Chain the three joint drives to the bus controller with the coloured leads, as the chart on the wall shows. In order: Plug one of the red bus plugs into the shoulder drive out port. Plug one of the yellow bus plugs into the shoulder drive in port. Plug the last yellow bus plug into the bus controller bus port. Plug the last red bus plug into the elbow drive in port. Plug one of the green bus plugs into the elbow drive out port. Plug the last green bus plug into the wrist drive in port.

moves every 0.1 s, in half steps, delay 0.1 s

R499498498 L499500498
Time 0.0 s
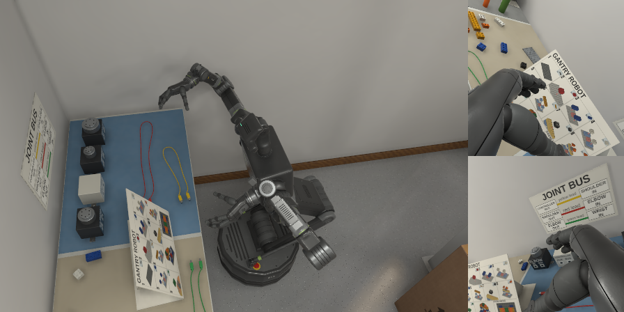C553 R442818565497538408402480495096t515488623i521606624m504606625r487607622l472604602e496866652 L489823437409531527522482596096t515512623i521394624m504394625r487393622l472396602e588835398

B504503506
B514512519
B526522535
B534529545
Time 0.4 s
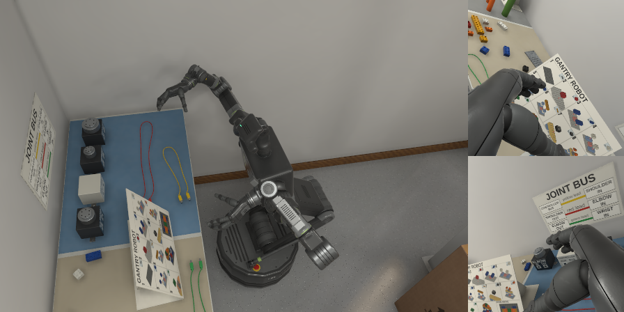C553 R439817559500537407402480492096t515488623i521606624m504606625r487607622l472604602e492865648 L490822433408531523519483597096t515512623i521394624m504394625r487393622l472396602e589835396

R492500484 B535530546
B528524537
B515513520
hold
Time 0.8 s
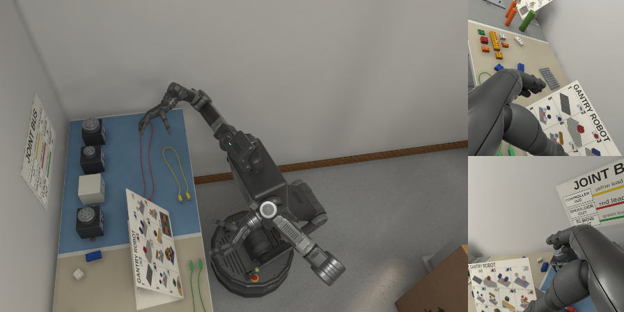C553 R424818526511539409404481480096t515488623i521606624m504606625r487607622l472604602e468866624 L491825406406531513507481598096t515512623i521394624m504394625r487393622l472396602e596835386

hold
hold
hold
hold
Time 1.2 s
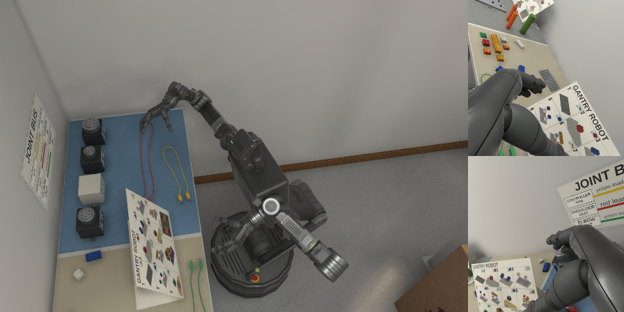C553 R426817529511538408404480480096t515488623i521606624m504606625r487607622l472604602e466866622 L493823410406531512507482598096t515512623i521394624m504394625r487393622l472396602e597835386

hold
hold
hold
hold
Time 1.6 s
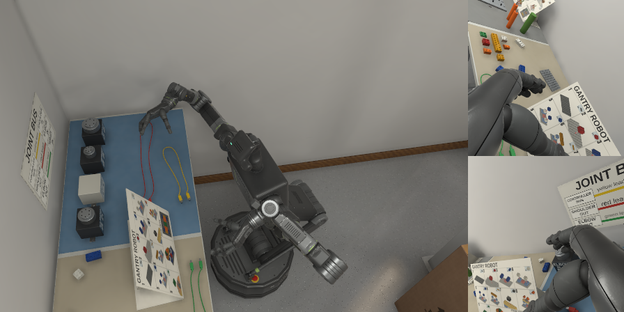C553 R426818528511538408404480480096t515488623i521606624m504606625r487607622l472604602e466866622 L492823409406531512507482598096t515512623i521394624m504394625r487393622l472396602e596835385

hold
hold
R502492499e500496500 L502492499
R504476502e507478502 L503478500e515472511
R505458503498500501500e516452507 L504458502498500501500e525448521
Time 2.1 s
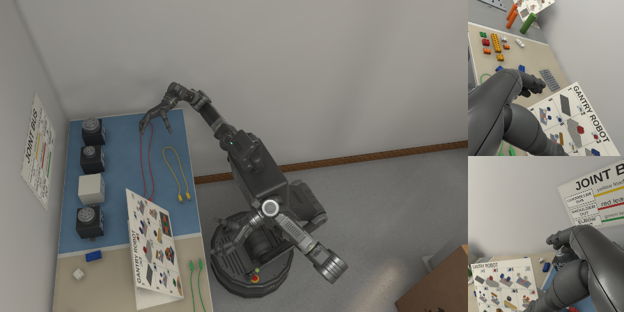C553 R426817528511538408404480480096t515488623i521606624m504606625r487607622l472604602e466866622 L492822409406531512507482598096t515512623i521394624m504394625r487393622l472396602e596835385

R504444502e542416522 L504446502e529434525
R502444499e508438504 L504444502e525432524
R500446500e491460492 L502450499e521436519
R496456495e473478481 L497456497e516440516
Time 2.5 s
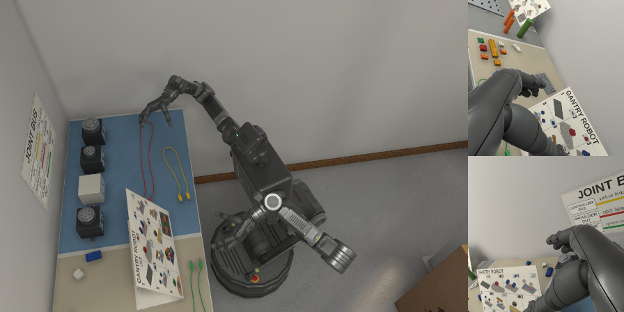C553 R428806529511537408404479480096t515488623i521606624m504606625r487607622l472604602e471854624 L494812410405530512507483598096t515512623i521394624m504394625r487393622l472396602e601823390

R492462496e488470489 L493460495e513442513
R495460497e489468491 L496460495e513440513
R496456495e492462491 L497456497e514436514
R496458495e496460493 L497460497502500499500e512436514
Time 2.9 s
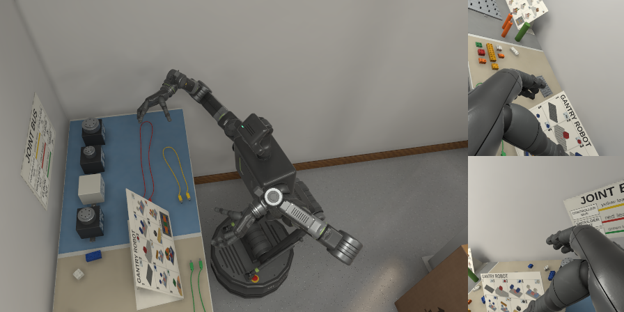C553 R427798528511537408404480480096t515488623i521606624m504606625r487607622l472604602e467848622 L493804409406530512507483598096t515512623i521394624m504394625r487393622l472396602e604811393

R495470497502500499500e506462501 L495470497e508444509
R495490497e504480502 Le504468505
R495498497 L495498497
hold
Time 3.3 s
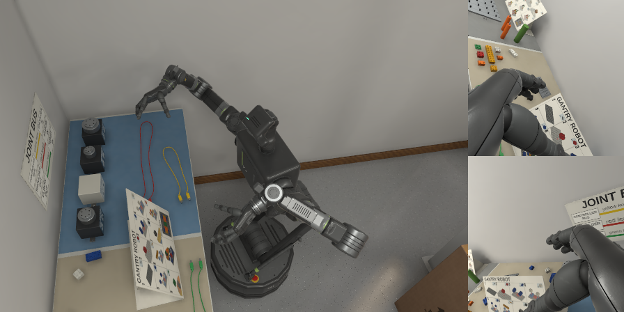C553 R426793528511538408404480480096t515488623i521606624m504606625r487607622l472604602e467842621 L493799409406531512507482598096t515512623i521394624m504394625r487393622l472396602e606800395

hold
hold
hold
Rm500499500
